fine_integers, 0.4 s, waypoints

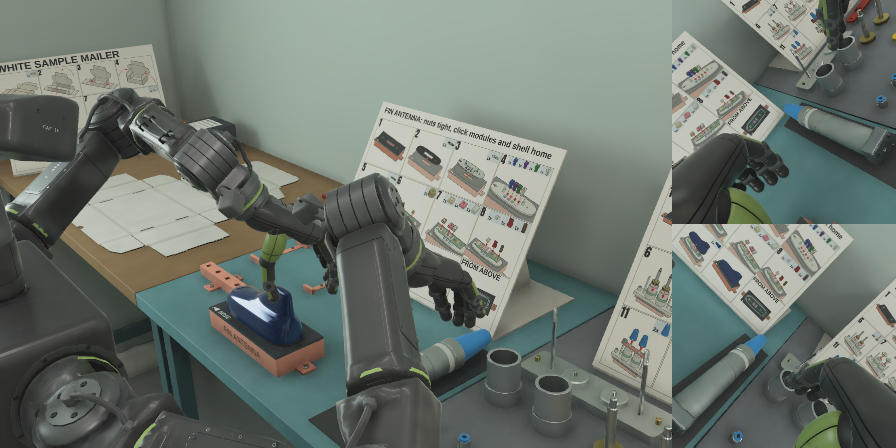R 409 -275 153, 1 1 -100, 98 18 1, 96, tips 15 -12 123, 21 106 124, 4 106 125, -13 107 122, -28 104 102. L 389 -58 135, 0 -2 -100, -91 41 -1, 65, tips 15 -7 124, 21 -86 125, 4 -87 125, -13 -87 122, -28 -89 109. Base. Camera -121 -867 641, 53 75 -40, 80 -60 -6
40918,-27515,15260,-20135,-24095,-153,9600,1496,-1206,12306,2110,10566,12424,395,10633,12532,-1254,10669,12163,-2815,10436,10223,38918,-5775,13531,16993,-26287,332,6466,1508,-700,12419,2065,-8642,12531,439,-8689,12513,-1268,-8701,12165,-2800,-8930,10923,0,0,0

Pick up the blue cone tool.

40983,-27500,15234,-20125,-24087,-153,9600,1492,-1200,12307,2112,10562,12425,393,10631,12533,-1256,10666,12164,-2816,10434,10224,41993,-12060,12049,9063,-30006,144,6508,1518,-668,12419,2062,-8665,12530,441,-8711,12515,-1265,-8699,12164,-2788,-8933,10938,-5,16,-1
